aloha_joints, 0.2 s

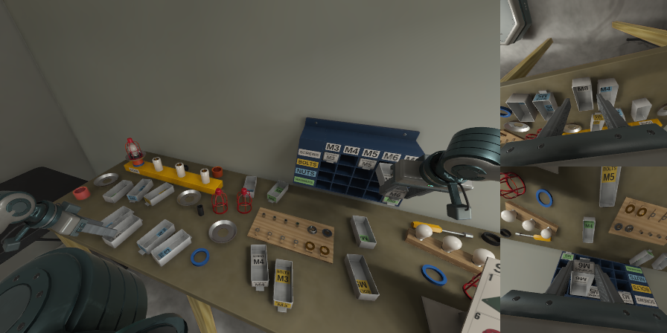R joints 113 21 -112 103 -105 54 -112, 711 1 256, 54 23 -81, -38 92 0, 51. L joints 107 147 -104 117 84 -64 -17, 159 716 79, 49 10 -86, -22 98 -1, 64. Torso joints 736. Base. Head 38 34. Camera 121 57 630, 65 52 -56, 62 -78 0
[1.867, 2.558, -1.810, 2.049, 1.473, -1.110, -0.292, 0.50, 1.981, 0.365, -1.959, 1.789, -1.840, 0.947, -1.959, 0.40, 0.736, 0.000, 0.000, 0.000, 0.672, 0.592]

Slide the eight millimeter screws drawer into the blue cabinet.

[1.823, 2.558, -1.832, 2.042, 1.485, -1.053, -0.300, 0.50, 1.982, 0.365, -1.959, 1.789, -1.840, 0.947, -1.959, 0.31, 0.735, 0.000, 0.000, 0.000, 0.672, 0.592]
